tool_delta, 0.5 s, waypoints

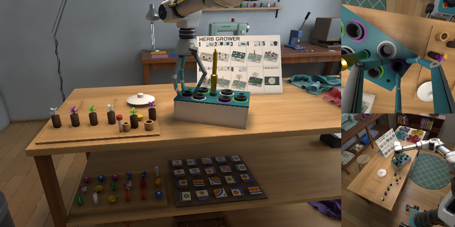R 57 306 884, 0 100 0, -96 0 27, 52, tips 0 -31 199, 29 17 199, -28 17 199. Base. Camera 408, -1 41 91, 100 2 0

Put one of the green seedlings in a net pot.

R520519470500500517495t500498501i500499501m500499501
